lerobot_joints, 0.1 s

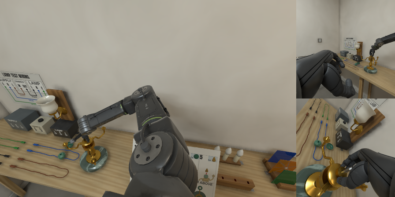R joints 56 73 -83 93 37 -50 76, 514 -467 1006, -1 -4 -100, 86 -51 1, 19, tips 13 21 105, 21 54 106, 6 52 105, -8 36 47, -18 35 43. L joints -42 30 21 137 102 -54 -21, 284 169 1118, -2 -80 -60, -88 31 -37, 20, tips 13 -17 90, 14 -62 91, 5 -36 63, -8 -34 55, -18 -33 50. Torso joints 914. Base. Head -77 34. Camera 72 -88 1603, 18 -81 -56, -98 -22 0
{"right_j1.pos": 56.1, "right_j2.pos": 72.5, "right_j3.pos": -82.9, "right_j4.pos": 92.9, "right_j5.pos": 36.5, "right_j6.pos": -50.1, "right_j7.pos": 75.7, "right_grip.pos": 24, "right_thumb_x.pos": 13.4, "right_thumb_y.pos": 21.4, "right_thumb_z.pos": 104.5, "right_index_x.pos": 20.7, "right_index_y.pos": 54.2, "right_index_z.pos": 106.1, "right_middle_x.pos": 5.5, "right_middle_y.pos": 52.3, "right_middle_z.pos": 105.1, "right_ring_x.pos": -8.3, "right_ring_y.pos": 36.0, "right_ring_z.pos": 46.9, "right_little_x.pos": -18.4, "right_little_y.pos": 34.7, "right_little_z.pos": 42.8, "left_j1.pos": -41.8, "left_j2.pos": 30.4, "left_j3.pos": 21.4, "left_j4.pos": 137.0, "left_j5.pos": 101.8, "left_j6.pos": -53.9, "left_j7.pos": -21.3, "left_grip.pos": 24, "left_thumb_x.pos": 13.4, "left_thumb_y.pos": -16.9, "left_thumb_z.pos": 90.5, "left_index_x.pos": 13.9, "left_index_y.pos": -61.7, "left_index_z.pos": 91.2, "left_middle_x.pos": 4.9, "left_middle_y.pos": -36.3, "left_middle_z.pos": 62.5, "left_ring_x.pos": -8.0, "left_ring_y.pos": -33.6, "left_ring_z.pos": 55.4, "left_little_x.pos": -17.9, "left_little_y.pos": -33.1, "left_little_z.pos": 50.0, "t1.pos": 913.9, "forward.pos": 0.0, "left.pos": 0.0, "turn_left.pos": 0.0, "pan.pos": -77.3, "tilt.pos": 34.3}

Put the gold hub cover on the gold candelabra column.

{"right_j1.pos": 55.0, "right_j2.pos": 71.6, "right_j3.pos": -83.1, "right_j4.pos": 91.7, "right_j5.pos": 35.2, "right_j6.pos": -49.1, "right_j7.pos": 76.8, "right_grip.pos": 5, "right_thumb_x.pos": 15.6, "right_thumb_y.pos": 37.6, "right_thumb_z.pos": 100.6, "right_index_x.pos": 18.8, "right_index_y.pos": 43.7, "right_index_z.pos": 102.9, "right_middle_x.pos": 5.2, "right_middle_y.pos": 46.8, "right_middle_z.pos": 102.9, "right_ring_x.pos": -8.5, "right_ring_y.pos": 35.3, "right_ring_z.pos": 47.5, "right_little_x.pos": -18.1, "right_little_y.pos": 34.7, "right_little_z.pos": 42.8, "left_j1.pos": -41.8, "left_j2.pos": 30.4, "left_j3.pos": 21.4, "left_j4.pos": 136.9, "left_j5.pos": 101.8, "left_j6.pos": -54.0, "left_j7.pos": -21.4, "left_grip.pos": 25, "left_thumb_x.pos": 13.4, "left_thumb_y.pos": -17.2, "left_thumb_z.pos": 91.0, "left_index_x.pos": 13.8, "left_index_y.pos": -62.1, "left_index_z.pos": 91.7, "left_middle_x.pos": 4.7, "left_middle_y.pos": -37.0, "left_middle_z.pos": 62.2, "left_ring_x.pos": -8.0, "left_ring_y.pos": -33.6, "left_ring_z.pos": 55.4, "left_little_x.pos": -17.8, "left_little_y.pos": -33.1, "left_little_z.pos": 50.1, "t1.pos": 914.0, "forward.pos": 0.0, "left.pos": 0.0, "turn_left.pos": 0.0, "pan.pos": -77.3, "tilt.pos": 34.3}
